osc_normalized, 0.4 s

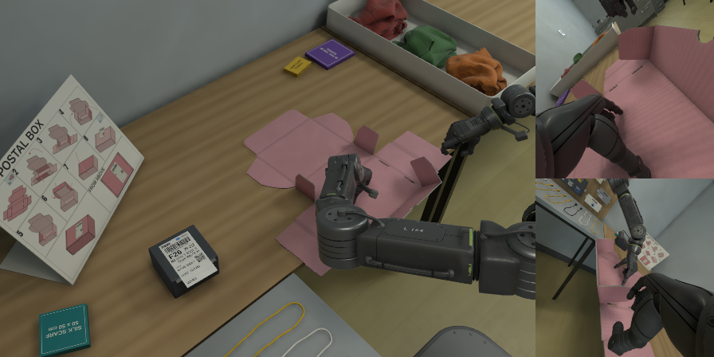R 411 -174 94, 11 22 -97, 46 85 25, 26, tips 13 13 91, 13 66 91, 5 37 62, -8 34 56, -17 33 50. L 521 49 11, 0 -1 -100, -28 96 -1, 61, tips 13 12 103, 13 -88 104, 5 -36 62, -8 -33 56, -18 -33 50. Base. Camera -7 832 1076, 50 -44 -74, -65 -76 1

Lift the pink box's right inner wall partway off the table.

[0.051, -0.129, -0.095, 0.022, -0.018, 0.014, 0.36, 0.000, 0.000, 0.000, 0.000, 0.000, 0.000, 0.000, 0.000, 0.000, 0.000, 0.000, 0.000, 0.000, 0.000, 0.000, 0.000, 0.000, 0.000, 0.000, 0.000, 0.000, -0.15, 0.000, 0.000, 0.000, 0.000, 0.017, 0.007, 0.000, 0.000, 0.000, 0.000, 0.000, 0.000, 0.000, 0.000, 0.000, 0.000, 0.000, 0.000]
